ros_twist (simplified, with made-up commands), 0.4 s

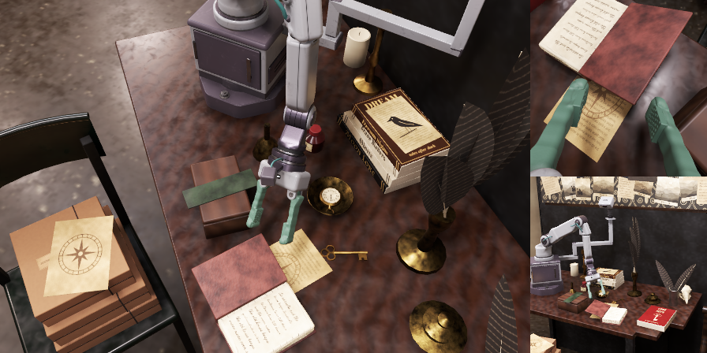R 394 275 87, 66 8 -75, -17 -95 -25, 63. Camera 776 460 836, -52 -27 -81, -46 89 0

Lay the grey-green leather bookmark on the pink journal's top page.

twist: {linear: {x: -0.116, y: -0.056, z: 0.087}, angular: {x: -0.12, y: 0.25, z: -0.42}}
gripper: {position: 0.063}
